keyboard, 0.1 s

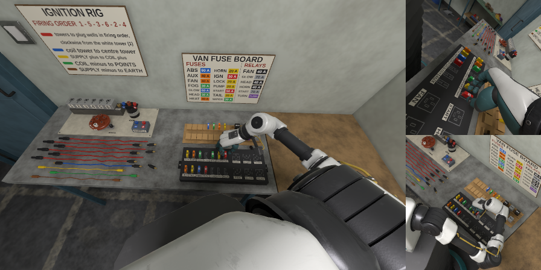R 105 642 351, -1 100 0, -100 -1 5, 14, tips 15 32 124, 24 61 126, 7 61 125, -10 41 56, -22 42 51. Base. Head -25 55. Camera 720, 0 82 57, 100 0 0

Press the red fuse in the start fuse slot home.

> d4 ring 0 -1 2 little 0 -1 2
